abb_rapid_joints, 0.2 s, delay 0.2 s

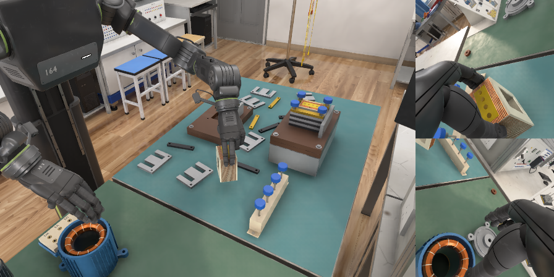R joints 110 82 -124 126 65 -44 31, 452 -290 183, 0 0 -100, 93 37 0, 81, tips 13 -10 103, 18 89 104, 3 90 105, -11 90 102, -24 88 86. L joints 48 27 -49 86 58 -65 -12, 585 73 114, 2 0 -100, -62 78 -1, 56, tips 13 -6 105, 20 -75 106, 5 -75 105, -8 -34 48, -18 -34 43. Torso joints 741. Base. Camera 886 -479 617, -44 68 -58, 85 53 -3
T_ROB_R: MoveAbsJ [110.1,82.1,-123.6,125.7,65.4,-43.7,31.3], vmax, fine, tool0;
T_ROB_R: g_MoveTo 80.6;
T_ROB_R: Set_thumb [12.5,-10.4,103.3];
T_ROB_R: Set_index [17.7,89.0,104.3];
T_ROB_R: Set_middle [3.3,89.6,105.3];
T_ROB_R: Set_ring [-10.5,89.9,102.2];
T_ROB_R: Set_little [-23.7,87.9,85.8];
T_ROB_L: MoveAbsJ [48.4,26.9,-49.4,85.7,57.6,-64.9,-11.7], vmax, fine, tool0;
T_ROB_L: g_MoveTo 56.4;
T_ROB_L: Set_thumb [13.2,-5.9,104.8];
T_ROB_L: Set_index [19.7,-75.0,105.7];
T_ROB_L: Set_middle [5.5,-74.8,105.2];
T_ROB_L: Set_ring [-8.0,-34.2,48.3];
T_ROB_L: Set_little [-18.0,-33.8,43.3];
Set_torso [740.8];
Set_base [0.0,0.0,0.0];

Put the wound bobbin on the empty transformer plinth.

T_ROB_R: MoveAbsJ [110.0,82.1,-123.7,125.7,65.2,-43.6,31.3], vmax, fine, tool0;
T_ROB_L: MoveAbsJ [36.6,48.0,-41.2,113.0,50.1,-67.7,14.0], vmax, fine, tool0;
T_ROB_L: g_MoveTo 41.7;
T_ROB_L: Set_thumb [14.7,-31.8,100.8];
T_ROB_L: Set_index [18.8,-61.8,105.5];
T_ROB_L: Set_middle [4.9,-60.3,103.1];
T_ROB_L: Set_ring [-9.0,-35.1,47.4];
T_ROB_L: Set_little [-18.0,-34.8,42.4];
Set_base [-0.1,0.0,0.0];
